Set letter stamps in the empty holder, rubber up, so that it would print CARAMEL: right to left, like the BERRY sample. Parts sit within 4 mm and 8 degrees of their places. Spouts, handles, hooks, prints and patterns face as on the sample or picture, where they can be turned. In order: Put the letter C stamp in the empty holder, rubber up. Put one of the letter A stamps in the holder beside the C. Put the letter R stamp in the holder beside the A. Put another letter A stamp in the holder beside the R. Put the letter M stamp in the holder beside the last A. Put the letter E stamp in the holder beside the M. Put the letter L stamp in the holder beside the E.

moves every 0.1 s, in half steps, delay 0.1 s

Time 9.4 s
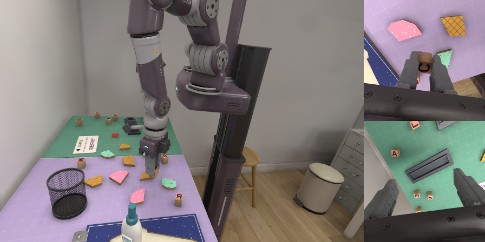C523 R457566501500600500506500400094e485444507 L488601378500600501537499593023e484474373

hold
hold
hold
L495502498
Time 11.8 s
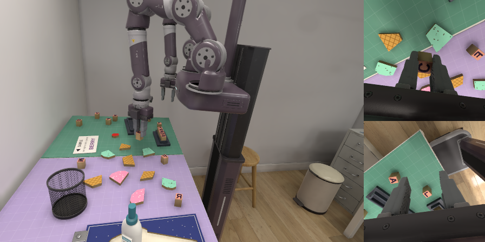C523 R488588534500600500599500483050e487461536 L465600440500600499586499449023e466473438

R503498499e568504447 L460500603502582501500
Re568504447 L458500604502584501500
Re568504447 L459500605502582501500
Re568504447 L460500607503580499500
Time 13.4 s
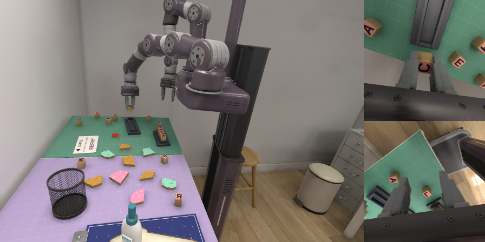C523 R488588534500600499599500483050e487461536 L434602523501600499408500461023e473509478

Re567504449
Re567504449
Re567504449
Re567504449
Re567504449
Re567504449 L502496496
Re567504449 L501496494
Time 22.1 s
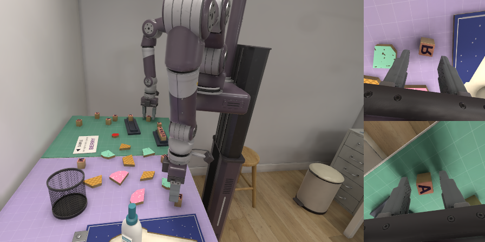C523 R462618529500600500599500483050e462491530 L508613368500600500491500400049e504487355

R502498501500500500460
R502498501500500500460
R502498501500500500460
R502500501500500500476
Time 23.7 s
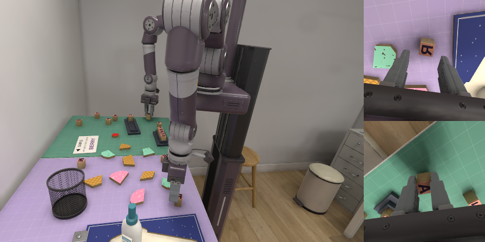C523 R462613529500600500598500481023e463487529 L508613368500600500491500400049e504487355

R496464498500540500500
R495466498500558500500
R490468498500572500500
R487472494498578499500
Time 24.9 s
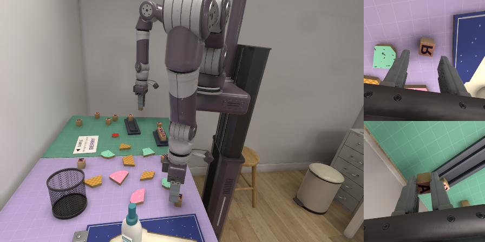C523 R450599523500600501482501402023e458473522 L508613368500600500491500400049e504487355

R469498486499580502500
R469498486500580500500
R469498486500578500500e491502487
R468500488499572502500
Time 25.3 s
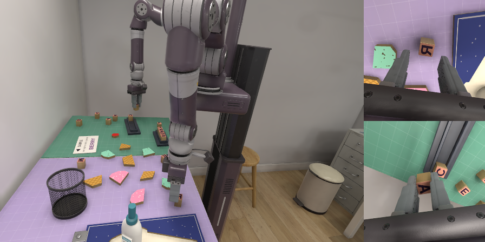C523 R443599520501600500430501429023e452472519 L509613368500600500491500400049e504487355

R468498488500562500500e484504491
R472500489501544498500
R473500492502534501500
R486500496
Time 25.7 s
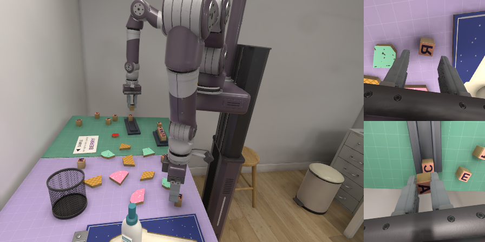C523 R437599517500600499408500461023e449473517 L508613368500600500491500400049e504487355

R498498499 L502498501
hold
hold
R503500493 L506504501
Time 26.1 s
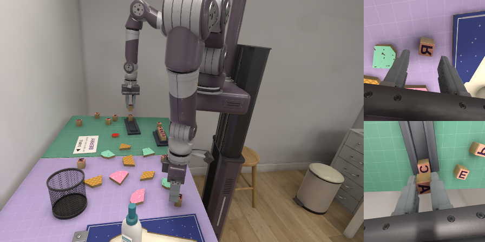C523 R436599516500600500407500465023e449473516 L508613368500600500491500400049e504487355

R507504484 L511510500499498502500
R512510474 L513516499
R514514469 L511520500500498500500
R513524477 L506520501
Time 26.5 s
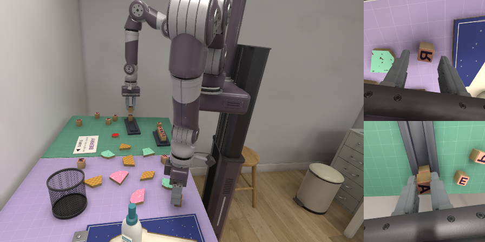C523 R437601512500600500407500464023e448474513 L510616368500600500492500400049e506490353

R508534486502500501500 L504516502498500499460
R504538495 L502508501498500499460
R502536501 L501502503500500500464
R501528503
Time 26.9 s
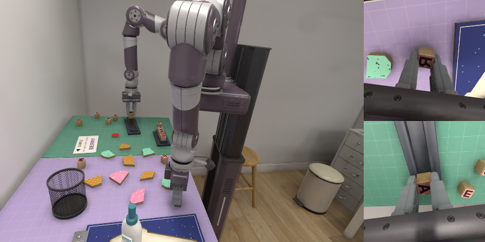C523 R439608509500600501407500465023e445481509 L511619368500600500493500400023e506494352

R502518501
R502512501
R501512503
R500510504e547516504
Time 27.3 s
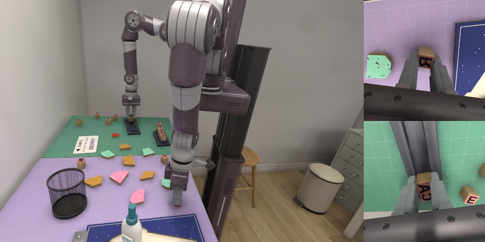C523 R439613509499600501407500464023e444486509 L511619368500600500493500400023e506494352

R499508506
R501508507
R502506505e549512504
Re549510503
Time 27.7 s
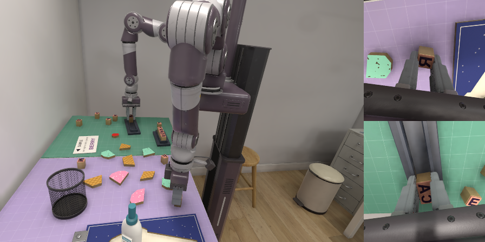C523 R438615510500600501407500464023e443488510 L511619368500600500493500400023e506494352

R500502504
Re550508501
Re550508501
hold
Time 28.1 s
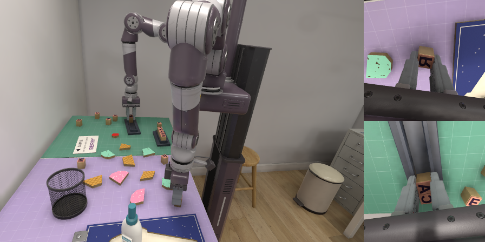C523 R438615510500600501407500464023e443488510 L511619368500600500493500400023e506494352

hold
R501500503500500500500
hold
hold
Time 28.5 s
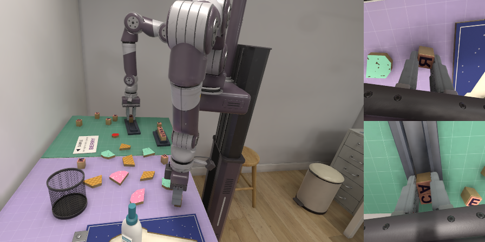C523 R438615510500600500407500464023e443488510 L511619368500600500493500400023e506494352

hold
hold
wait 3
R501500503500500500526
hold
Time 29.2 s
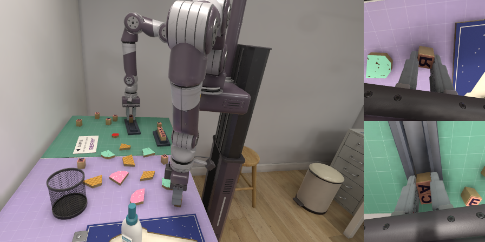C523 R438615510500600500407500464023e443488510 L511619368500600500493500400023e506494352

hold
hold
hold
R502492501 L502492501
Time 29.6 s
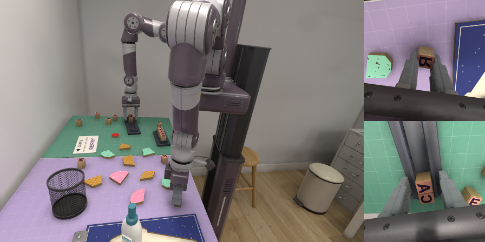C523 R438615510500600501407501464049e443488510 L511619368500600500493500400023e506494352

R503484503 L501482503
R502472505501500503500 L500462504500498500500
R500462509501498503500 L497442507500496500500
R497462525500484500500 L482434516500488500500
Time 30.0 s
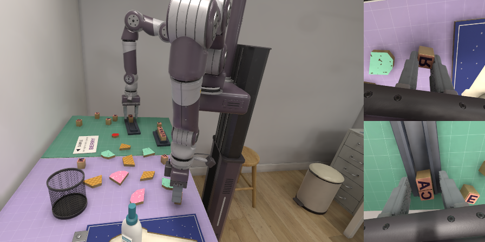C523 R438612510500600501407500464049e444485510 L510615368500600500493500400023e506489353

R491468549498468499500 L464438530500480500500
R488478560498460499500 L455452537500476500500
R490486561498462499500 L457472538500478500500
R492490556501464498500 L458484534502480501500
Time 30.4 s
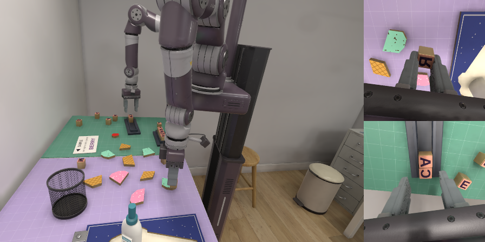C523 R436605518499600500415499447049e446479518 L504602373500600499506499400023e498477362

R491490553500464500500 L462488531502482501500
R488488565500456500500 L458490536502478501500
R483488591500438500500 L444492551499470502500
R478492613500426500500 L437496571499464502500
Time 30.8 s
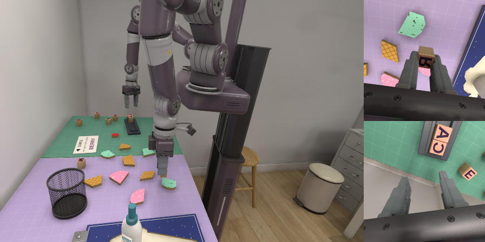C523 R434603531500600500434500425049e448477528 L494600380501600500521500402023e486474371

R475498618500422500500 L441498587502462501500
R478502611500422500500 L446500596502460501500
R483504591500430500500 L450500596502460501500
R488504565502444501500 L455502594502460501500
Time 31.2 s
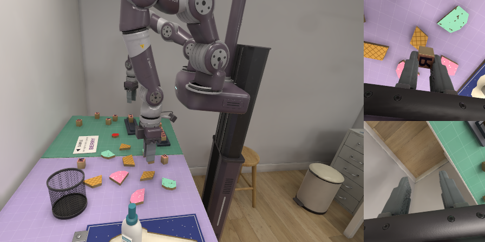C523 R429602555500600499485499401049e452480544 L481599397501600499547499412023e470473393

R492502542502462501500 L458502597502460501500
R496500523502480501500 L460502598501460503500
R501500507502492501500 L460502598502460501500
L459504600502460501500
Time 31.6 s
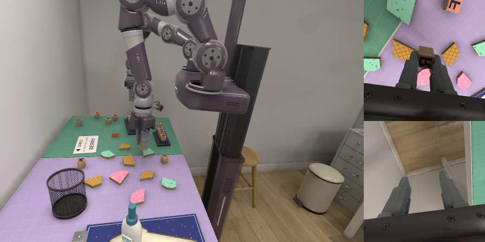C523 R426603565500600499514499401049e454484550 L471600418500600499570499429023e464473419

L462504599502462501500
L462504599502462501500
Re499502497 L462502599502460501500e505506577
L464502600501460503500e507508571
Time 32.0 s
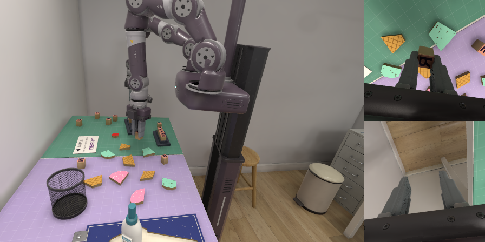C523 R426603566500600500515500401049e454484550 L463601440501600499588499452023e466474439

L463504602501460503500e512514567
L463504602501460503500e517518560
L464502604499460502500e517520556
R503498499 L466502603502460501500
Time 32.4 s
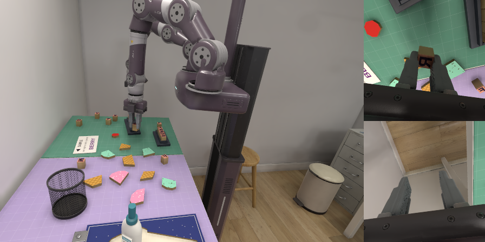C523 R426603566500600500515500401049e454484550 L455601462500600500598500479023e468476454

L467502602502462501500
L467504602502462501500
L469504602502460501500
L470504596501462503500
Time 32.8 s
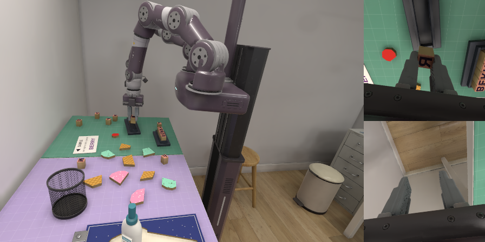C523 R426603566500600500515500401049e454484550 L449602481500600499600500504023e471482464

L474502587501466503500
L480502568502472501500
L488500545502482501500
L494500524502492501500
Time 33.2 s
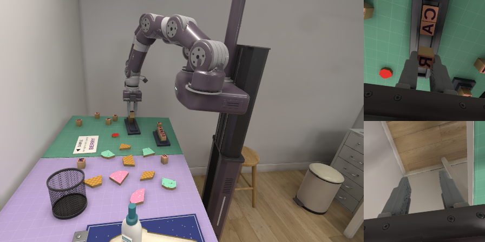C523 R426603566500600500515500401049e454484550 L442603502500600499595500532023e472491472

hold
hold
hold
hold
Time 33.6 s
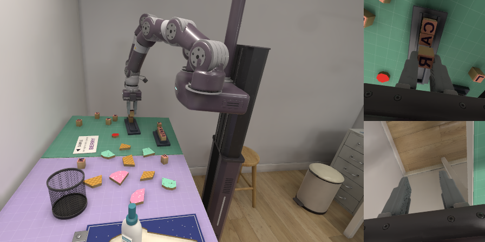C523 R426603566500600500515500401049e454484549 L441603506500600500593500536023e472493473

hold
R502496496 L502498496
R502496495
hold
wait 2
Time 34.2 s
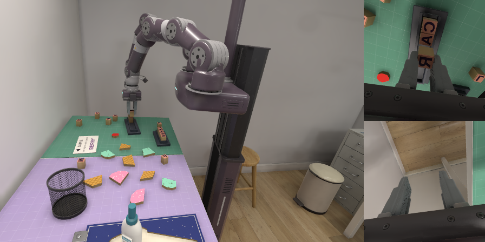C523 R426603565500600500515500401049e454483549 L441603505500600500593500536023e472493473

L503506493
L506514487
L505526489
L505534494
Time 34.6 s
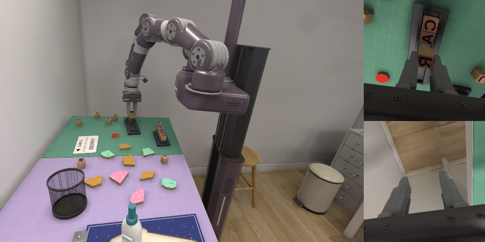C523 R426603565500600500515500401049e454483549 L441605504500600500593500536023e472494473

L503530497
L501522498
L501514498
L503512499
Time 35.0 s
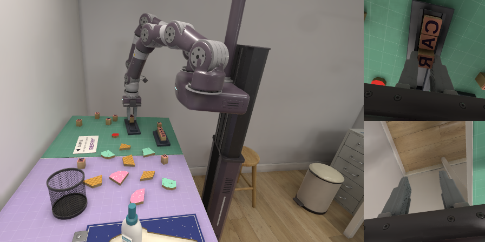C523 R426603566500600500515500401049e454483549 L441612504500600500593500536023e471499473

L502510501
L501508503
L501506503
L501506503
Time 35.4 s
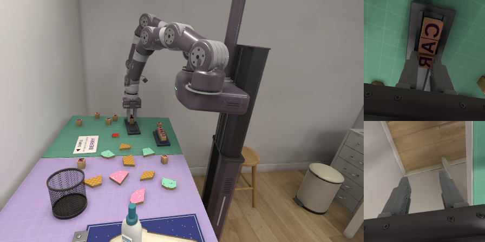C523 R426603565500600500515500401049e454483549 L441614504500600500593500536023e471502474

hold
hold
hold
L501498498
hold
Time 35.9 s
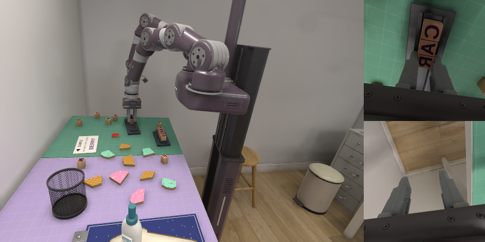C523 R427603565500600500515500401049e454483549 L441615505500600500593500536023e471503474

hold
hold
L503498499500500500526
hold
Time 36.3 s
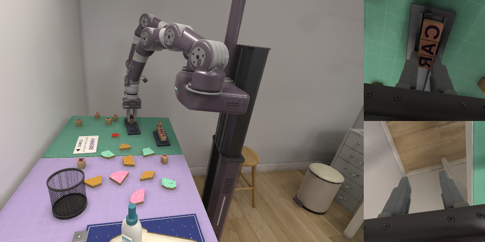C523 R426603565500600500515500401049e454483549 L441615505500600500593500536023e471503474

hold
hold
hold
L503490497
L503480497
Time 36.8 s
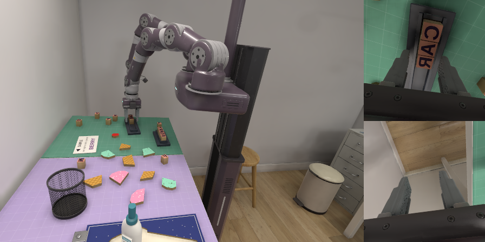C523 R426603565500600500515500401049e454483549 L441614505500600500593500536049e471503474

R497498492 L501470494
R490498484 L499462487
R476496470 L494464464
R464496453 L486474439
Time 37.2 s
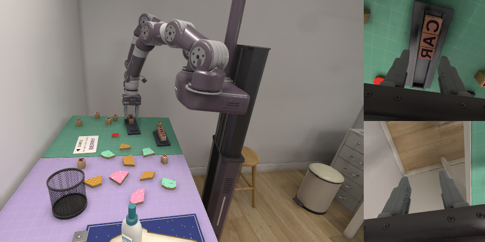C523 R425603563500600500515500401049e453484548 L441608503500600500593500536049e471497473

R449498438 L480482414500502500500
R439498426 L478488398
R432498421 L477492391500504500500
R435500420 L477494391500506500500
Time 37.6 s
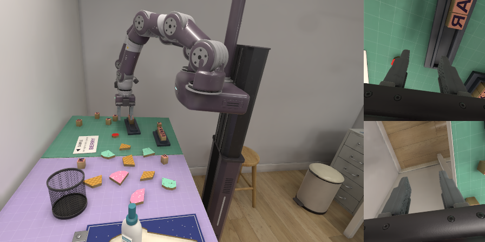C523 R413603550500600500515500401049e448486539 L436605484500600501594500535049e467489464

R435500420 L477494391500506500500
R434502422 L477496391498506499500
R434508422 L475496390497506501500
R436514423 L475498390497508501500
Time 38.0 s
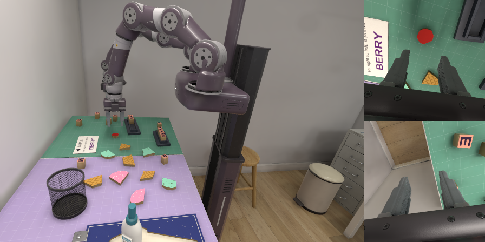C523 R398604533500600500515500401049e443492526 L430604461500600501595500530049e460485449

R446522434499498502500 L475498390498508499500
R459532449 L475500390500508500500
R475532467 L475502390500506500500
R488526483 L475502390498506499500
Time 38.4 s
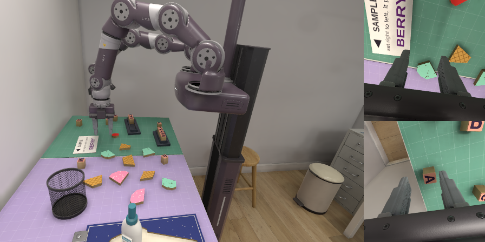C523 R387610520500600500516500401049e440505517 L424604438500600501597500525049e455484434

R496514494 L477506391497506501500
L476512393
L478520402499504502500
R502498501500500500500 L480528418
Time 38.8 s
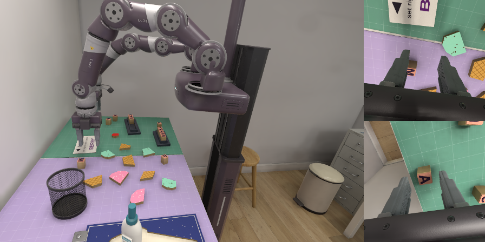C523 R386612519500600500516500401049e439510516 L419606415500600500598500522049e452487417

L485530445498502499500
L493526471
L499514488
hold
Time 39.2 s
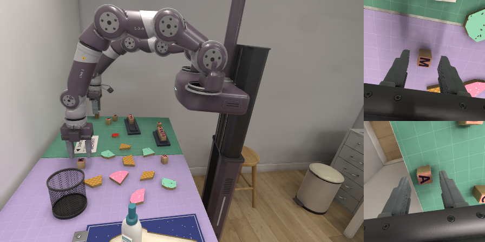C523 R386613519500600500516500401049e439510516 L416612405501600500598499520049e450494409

R504496500 L502500501499500502500
hold
hold
R504504500
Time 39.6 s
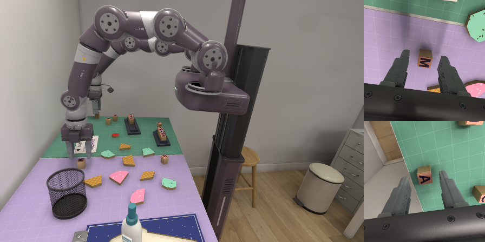C523 R386612519500600500516500401049e439510516 L416613405500600500598500520049e450494409

R507508499
R509514500
R509518500
R506520501
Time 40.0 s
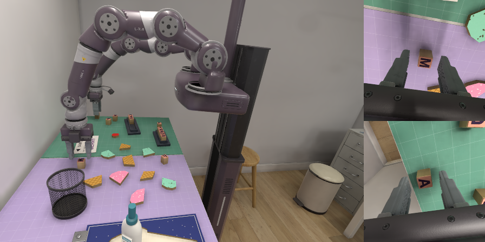C523 R387615519500600500516500401049e439511516 L416613405500600500598500520049e450494409

R503516499
R503508499
hold
hold
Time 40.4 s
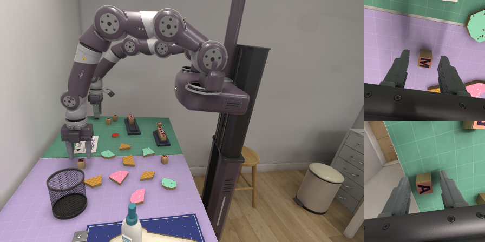C523 R387618519500600500516500401049e440515516 L416613405500600500598500520049e450494409

R502498501500498500460
R502498501500498500460
R503498499500500500461
hold
